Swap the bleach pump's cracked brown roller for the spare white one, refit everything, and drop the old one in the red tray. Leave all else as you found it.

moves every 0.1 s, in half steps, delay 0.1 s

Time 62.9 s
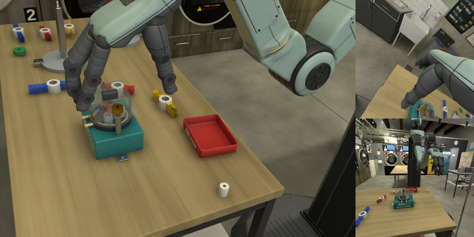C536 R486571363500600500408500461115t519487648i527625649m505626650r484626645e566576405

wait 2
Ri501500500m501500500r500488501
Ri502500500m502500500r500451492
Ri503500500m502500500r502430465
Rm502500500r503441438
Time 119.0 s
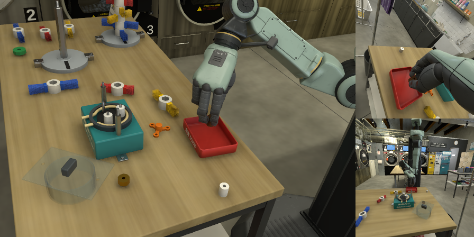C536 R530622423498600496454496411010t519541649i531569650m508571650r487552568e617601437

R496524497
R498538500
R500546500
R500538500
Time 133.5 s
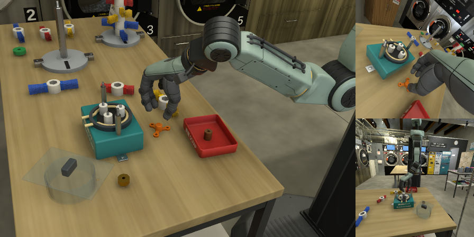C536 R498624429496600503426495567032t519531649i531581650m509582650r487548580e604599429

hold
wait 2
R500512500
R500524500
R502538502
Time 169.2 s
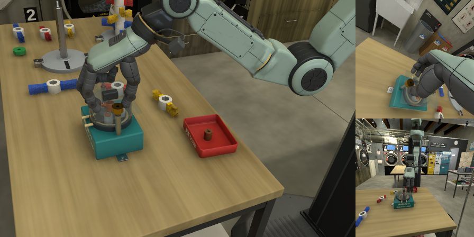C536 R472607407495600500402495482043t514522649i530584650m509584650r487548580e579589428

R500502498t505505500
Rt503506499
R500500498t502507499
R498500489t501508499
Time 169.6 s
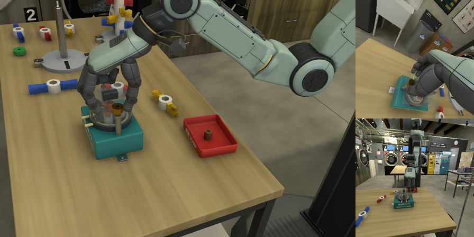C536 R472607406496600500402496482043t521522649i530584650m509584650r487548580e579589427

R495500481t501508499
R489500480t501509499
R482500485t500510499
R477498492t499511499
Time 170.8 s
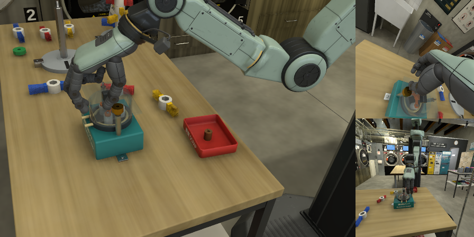C536 R465606406496600499402496482027t519538647i530584650m509584650r487548580e574586427

R523502510t498488502
R526502502t500487503
R523504494t503488502
R519502485t505490502
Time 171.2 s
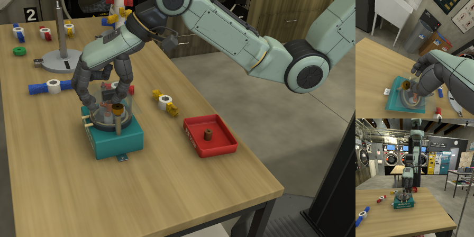C536 R469606409495600500402495482033t513532648i530584650m509584650r487548580e577588428

R514500478t507494501
R506500477t508499501
R498502477t507503500
R491502482t504505500
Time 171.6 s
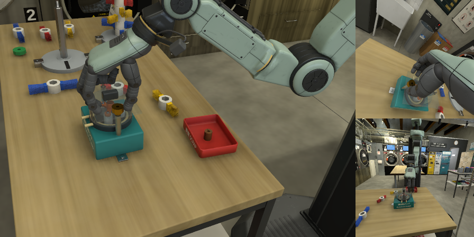C536 R472607405496600500402496482045t519520650i530584650m509584650r487548580e579589427

R484500487t502507499
R481498495t500507499
R478498500t499508499
R479498507t497509499
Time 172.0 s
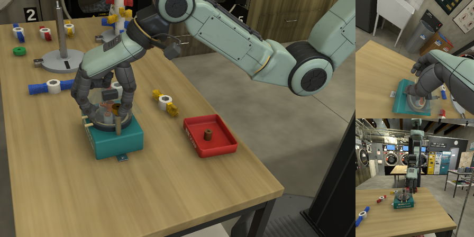C536 R470607402496600500402496482043t524522650i530584650m509584650r487548580e577588425

R481500515t495509499
R484500524t493507498
R487500530t491504499
R499502532t490499499
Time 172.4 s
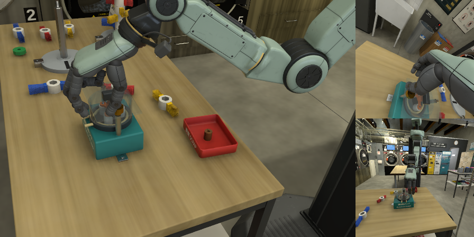C536 R465607403496600499402496482031t526534648i530584650m509584650r487548580e574586426

R510502528t493496500
R519500519t498495501
R527500508t501495501
R529500498t503497501
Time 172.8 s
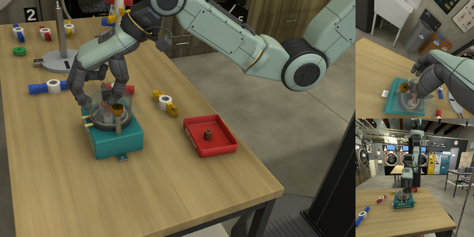C536 R467607409496600499402496482033t516532648i530584650m509584650r487548580e576587429

R528502492t504497501
R521500481t505498501
R514500474
R505500470t505501500
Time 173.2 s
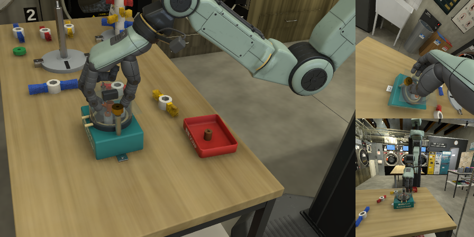C536 R472607408495600500402495482038t517527649i530584650m509584650r487548580e580590428

R495500471
R486500475
R479500482t501503499
R474500488t500504499
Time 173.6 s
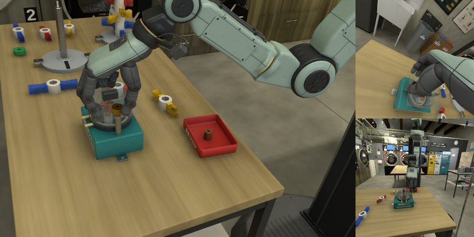C536 R472607402496600500402496482039t522526649i530584650m509584650r487548580e579589426

R472500496
R472500508t498503500
R475498518t497501500
R484500526t497499500
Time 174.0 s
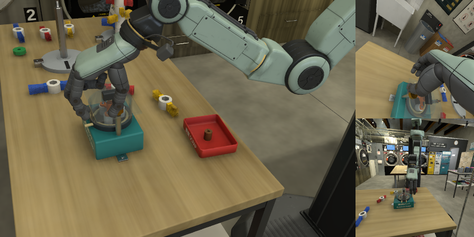C536 R466607401496600500402496482035t522530648i530584650m509584650r487548580e574586425

R495500532
R507500532t497497500
R518502527t497496501
R525502518t497494501
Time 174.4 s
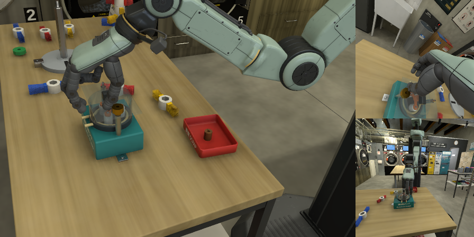C536 R464607407496600499402496482032t521533648i530584650m509584650r487548580e573586427

R531502509t498493502
R533504499t500492501
R528502490t501495501
R521500481t503497500
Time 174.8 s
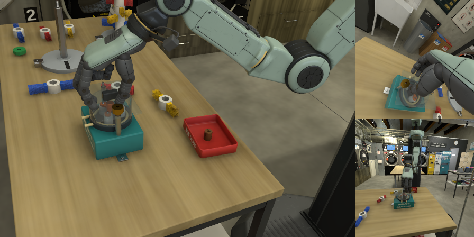C536 R470607410495600499402495482038t516527649i530584650m509584650r487548580e578589429

R518500479
R516502486t503501500
R514502498t501503500
R510502502t500504500
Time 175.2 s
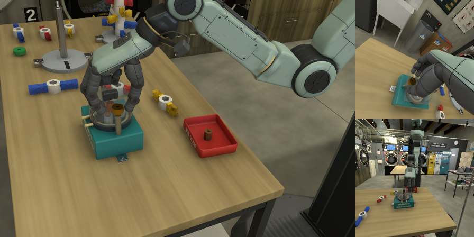C536 R474607406495600500402495482040t519525649i530584650m509584650r487548580e581590428

R506502503
hold
hold
hold
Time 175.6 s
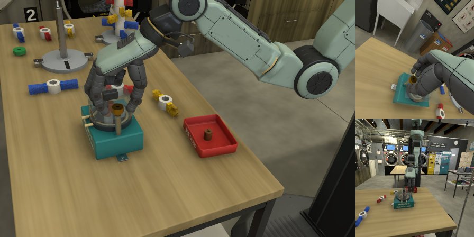C536 R476608406496600500402496482037t519528649i530584650m509584650r487548580e583591428

R500500500500468500500
R500500500500438500500
R500498502498428500500
R498498502498424500500
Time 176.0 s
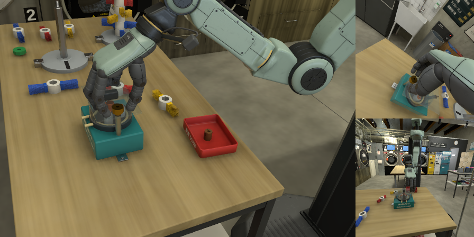C536 R476608406496600499411496454036t519529649i530584650m509584650r487548580e580590430

R498500502500420500500
R500498502500418500500
R500498502498416500500
R498498502498416498500
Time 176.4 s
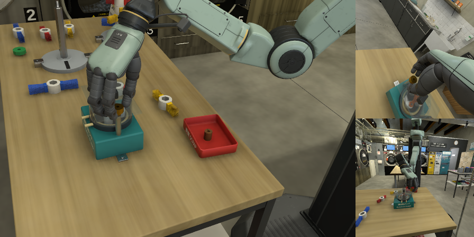C536 R476608406497600497454496411036t519529649i530584650m509584650r487548580e569583435

R498498502498422498500
R498498500500428500500
R500498500500440500500
R500496500500468500500
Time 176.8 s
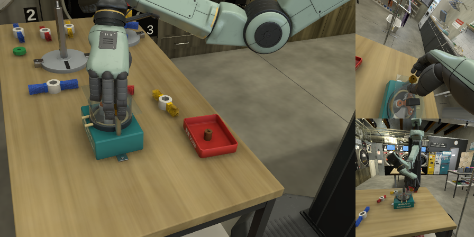C536 R475608406500600496510496401036t519529649i530584650m509584650r487548580e553569437

R500498500
hold
hold
Rt500503499i500499500m500498500
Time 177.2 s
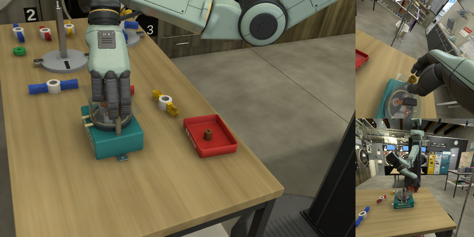C536 R476607406500600496518496402036t519529649i530584650m509584650r487548580e549565436

Rt500506499i500496500m500495500
Rt500505500
Ri500496500m500495500
Rt500503500i500496500m500495500
Rt500504500m500495500
